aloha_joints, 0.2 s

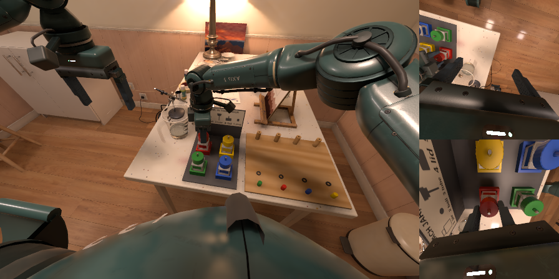R joints 104 -12 -122 61 -59 68 141, 486 97 89, 0 0 -100, -98 -22 0, 38. L joints 112 68 -90 112 106 -106 46, 390 314 271, 0 0 -100, 0 100 0, 110. Torso joints 296. Base. Camera 107 12 493, 66 11 -74, 16 -99 0
[1.949, 1.179, -1.564, 1.947, 1.844, -1.846, 0.807, 1.00, 1.807, -0.212, -2.130, 1.064, -1.036, 1.185, 2.455, 0.35, 0.296, 0.000, 0.000, 0.000]

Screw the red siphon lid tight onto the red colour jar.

[1.950, 1.179, -1.564, 1.947, 1.844, -1.846, 0.807, 1.00, 1.823, -0.223, -2.164, 1.067, -0.998, 1.162, 2.750, 0.49, 0.296, 0.000, 0.000, 0.000]
